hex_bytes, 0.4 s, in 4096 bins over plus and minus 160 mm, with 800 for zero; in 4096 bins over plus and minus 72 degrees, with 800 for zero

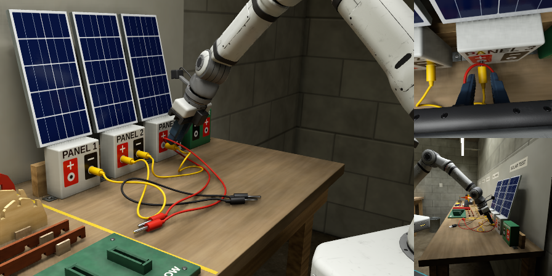R -74 303 1101, -41 87 26, 55 1 83, 25. Camera 375, 1 26 96, 100 -3 0

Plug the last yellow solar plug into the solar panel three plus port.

79C97C6FB800800800C6C
